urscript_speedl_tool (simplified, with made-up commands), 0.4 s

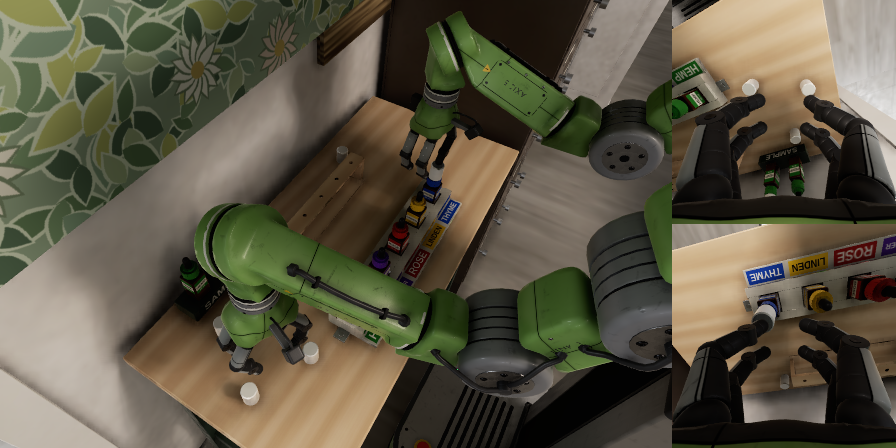R 189 625 662, 0 100 1, -66 0 -75, 33, tips 18 -24 146, 18 25 146, -18 25 147, -18 -25 147. L -86 623 271, 0 100 0, -82 0 -57, 42, tips 19 29 147, 18 -29 147, -18 -28 146, -18 29 146. Base. Camera 763, 1 78 62, 100 -2 0

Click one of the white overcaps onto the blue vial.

right: speedl(in_tool([0.004, -0.001, 0.027, 0.00, -0.01, 0.00]), a=5)
right: rq_move(185)
right: set_thumb([0.001, -0.004, 0.001])
right: set_index([0.000, 0.000, 0.000])
right: set_middle([0.000, 0.000, 0.000])
right: set_ring([0.000, 0.000, 0.000])
left: speedl(in_tool([0.003, -0.001, -0.002, 0.00, 0.00, 0.00]), a=5)
left: rq_move(169)
left: set_thumb([0.000, 0.000, 0.000])
left: set_index([0.000, 0.000, 0.000])
left: set_middle([0.000, 0.000, 0.000])
left: set_ring([0.000, 0.000, 0.000])
set_base([0.000, 0.000, 0.000])
